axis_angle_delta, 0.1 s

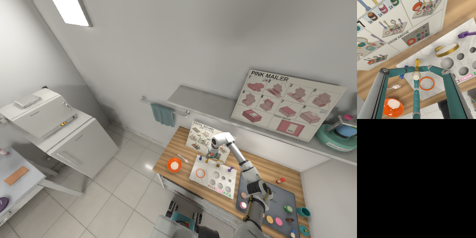R 587 -61 137, 1 4 -100, -91 -42 -3, 11, tips 0 -11 199, 10 7 199, -11 7 199. Base. Camera 56 22 1163, 62 25 -74, 36 -93 0

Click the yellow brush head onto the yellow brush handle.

position: 0.0 -0.1 -0.6; rotation: -0.96 -0.27 0.02 0.4; gripper: 0.0; thumb: 0.0 0.9 -0.3; index: -1.2 -0.6 -0.5; middle: 1.3 -0.9 -0.5
base: 0.0 0.0 0.0
